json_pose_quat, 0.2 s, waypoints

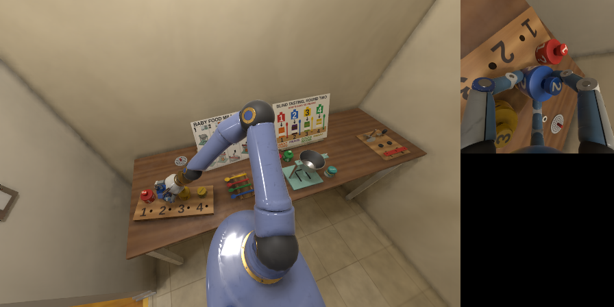R 420 356 98, 19 65 -74, 94 9 32, 53, tips 0 -35 146, 29 17 146, -30 17 146. Base. Head -14 50. Camera 14 133 785, 62 -16 -77, -24 -97 0
{"arm": {"position": [0.420, 0.356, 0.098], "rotation": [0.138, -0.585, -0.727, -0.334], "gripper": 0.053, "thumb": [0.000, -0.035, 0.146], "index": [0.029, 0.017, 0.146], "middle": [-0.030, 0.017, 0.146]}, "base": [0.000, 0.000, 0.000], "head": [-0.246, 0.873]}

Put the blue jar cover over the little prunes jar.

{"arm": {"position": [0.420, 0.355, 0.078], "rotation": [0.137, -0.585, -0.726, -0.334], "gripper": 0.038, "thumb": [0.000, -0.032, 0.145], "index": [0.026, 0.014, 0.145], "middle": [-0.025, 0.014, 0.144]}}
